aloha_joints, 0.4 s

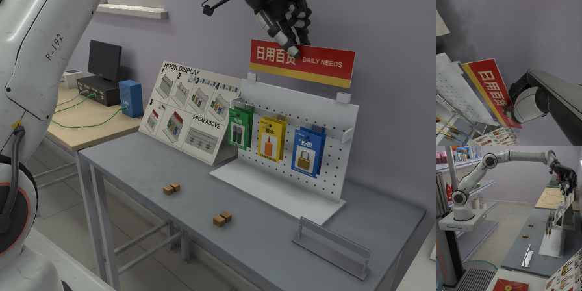R joints -14 39 56 148 -74 -137, 832 -6 393, -5 -65 -76, 99 -11 4, 0, tips 21 55 176, 33 74 178, 9 75 177, -14 60 80, -31 59 73. Torso joints 561. Base. Camera -4 -363 542, 73 53 -43, 59 -81 1
[-0.242, 0.687, 0.973, 2.589, -1.297, -2.382, 0.00, 0.021, 0.055, 0.176, 0.033, 0.074, 0.178, 0.009, 0.075, 0.177, -0.014, 0.060, 0.080, -0.031, 0.059, 0.073, 0.561, 0.000, 0.000, 0.000]

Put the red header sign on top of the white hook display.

[-0.243, 0.666, 1.039, 2.533, -1.239, -2.340, 0.00, 0.024, 0.078, 0.168, 0.030, 0.060, 0.172, 0.008, 0.065, 0.172, -0.014, 0.061, 0.080, -0.031, 0.059, 0.072, 0.561, 0.000, 0.000, 0.000]
